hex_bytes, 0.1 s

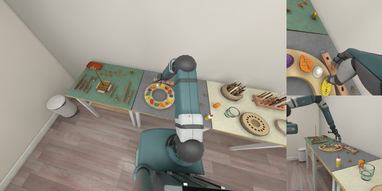R 174 801 673, 12 99 3, -16 -1 99, 38, tips 15 20 124, 24 73 125, 6 73 125. Base. Camera 873, 0 85 53, 100 0 0

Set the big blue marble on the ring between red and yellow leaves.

74086681F81E8598B89A8800800800800800800800800800800800800
